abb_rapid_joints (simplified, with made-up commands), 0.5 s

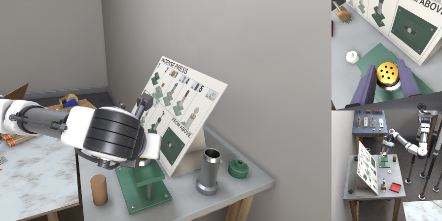R joints -58 67 100 136 -16 -114 84, 688 13 897, 63 43 -65, 56 -83 -1, 33. Torso joints 661. Base. Camera 412 -289 1192, 70 58 -42, 66 -75 5
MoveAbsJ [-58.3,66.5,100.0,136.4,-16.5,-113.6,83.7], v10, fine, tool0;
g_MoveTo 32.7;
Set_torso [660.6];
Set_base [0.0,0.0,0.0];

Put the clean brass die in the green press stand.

MoveAbsJ [-58.4,66.4,100.8,136.1,-16.0,-113.1,83.4], v10, fine, tool0;
g_MoveTo 1.1;
Set_base [0.2,0.1,0.0];
